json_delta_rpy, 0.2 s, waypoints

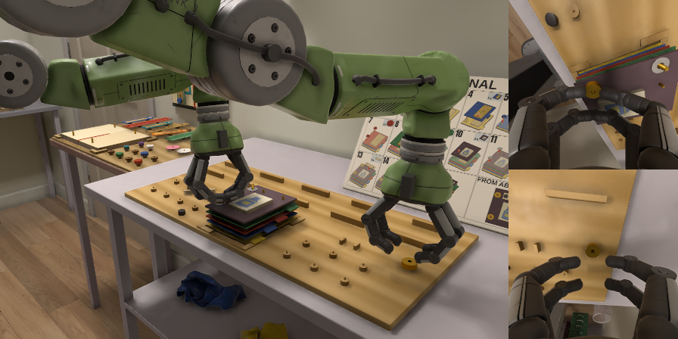R 458 -282 844, -9 -1 -100, 13 -99 0, 32, tips 18 -24 131, 18 24 131, -18 24 130, -18 -23 131. L 365 36 868, -8 -19 -98, 93 -37 0, 17, tips 17 15 131, 18 -17 131, -18 -5 129, -18 5 130. Base. Camera -100 -529 1183, 66 68 -33, 71 -70 -2

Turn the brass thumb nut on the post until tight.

{"right": {"position": {"x": -0.2, "y": -0.1, "z": 0.0}, "thumb": {"thumb_x": 0.0, "thumb_y": 0.1, "thumb_z": 0.0}, "index": {"index_x": 0.0, "index_y": 0.4, "index_z": 0.2}, "middle": {"middle_x": 0.0, "middle_y": -0.4, "middle_z": 0.1}, "ring": {"ring_x": 0.0, "ring_y": 0.4, "ring_z": 0.1}}, "left": {"position": {"x": -3.7, "y": -0.2, "z": -3.4}, "rotation": {"roll": -0.2, "pitch": 0.5, "yaw": -7.0}, "grip": 0.02, "thumb": {"thumb_x": 1.8, "thumb_y": -24.4, "thumb_z": -18.6}, "index": {"index_x": -1.0, "index_y": 37.1, "index_z": -33.0}, "middle": {"middle_x": 0.0, "middle_y": 32.0, "middle_z": -31.2}, "ring": {"ring_x": 0.0, "ring_y": -31.8, "ring_z": -30.6}}}
